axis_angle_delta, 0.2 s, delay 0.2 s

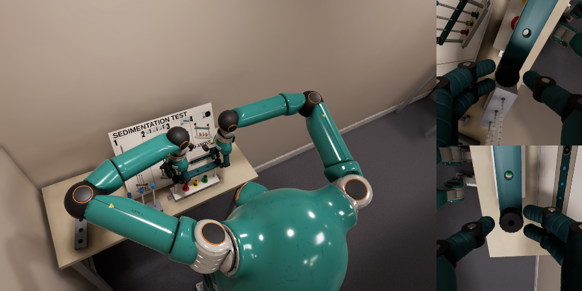R 368 39 1009, -1 0 -100, 99 13 -1, 30, tips 0 -24 145, 12 23 146, -12 23 146. L 343 220 1009, 0 0 -100, -87 -49 0, 29, tips 0 23 145, 12 -22 146, -12 -23 147. Base. Camera -137 381 1888, 52 -33 -79, -37 -92 14

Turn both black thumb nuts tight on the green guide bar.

right position: 0.2 -0.2 0.0; rotation: 0.00 0.00 1.00 55.8; gripper: 3.1; thumb: 0.0 0.0 0.0; index: 0.0 0.1 0.0; middle: 0.0 0.0 0.0
left position: 0.1 -0.1 0.1; rotation: 0.00 0.00 1.00 55.8; gripper: 3.1; thumb: 0.0 0.1 0.0; index: 0.0 -0.1 0.0; middle: 0.0 0.0 0.0
base: 0.0 0.0 0.0
